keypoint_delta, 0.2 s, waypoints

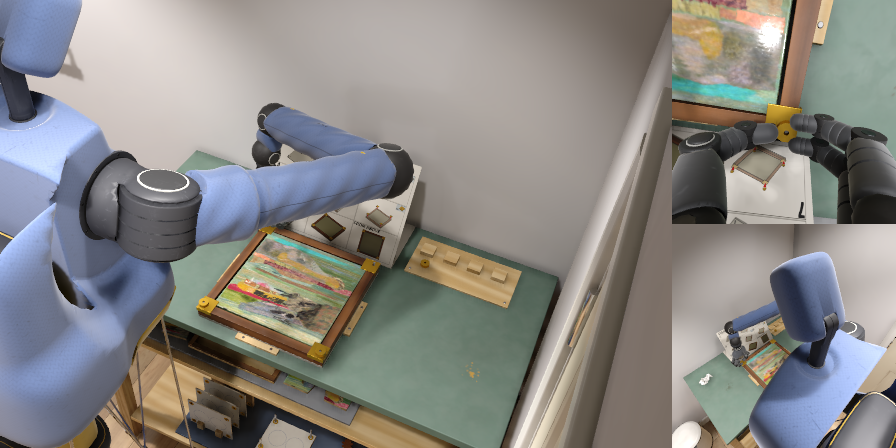R -122 1526 1558, 0 100 0, -94 0 34, 12, tips 0 -18 158, 15 16 160, -15 16 160. Base. Camera 1571, 3 70 72, 100 -5 0

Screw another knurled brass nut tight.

R500500502484500497516500503t500506497i500494498m500493496 B500500500
